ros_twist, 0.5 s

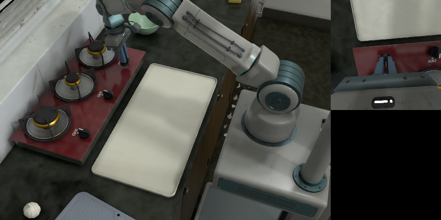R 623 -188 109, -17 -1 -98, -2 100 0, 11. Camera 100 828 1067, 22 -64 -74, -94 -34 1

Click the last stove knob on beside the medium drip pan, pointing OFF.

twist: {linear: {x: -0.012, y: -0.038, z: -0.009}, angular: {x: 0.00, y: 0.00, z: 0.00}}
gripper: {position: 0.000}
